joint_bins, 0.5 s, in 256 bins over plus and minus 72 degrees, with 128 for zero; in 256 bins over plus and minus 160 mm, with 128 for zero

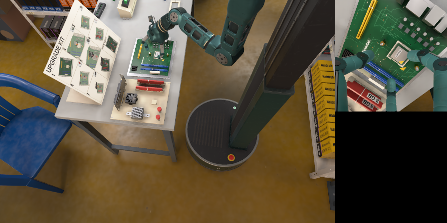R joints 32 -5 108 34 -62 139, 427 -128 67, 22 4 -97, -97 -8 -22, 66, tips 0 -42 152, 35 20 153, -35 20 152. Torso joints 823. Base. Camera 158 593 968, 15 -39 -91, -98 -18 -9

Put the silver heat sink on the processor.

106 149 121 105 88 154 128 128 128 128 128 128 128 128 128 128 128 128 128 128
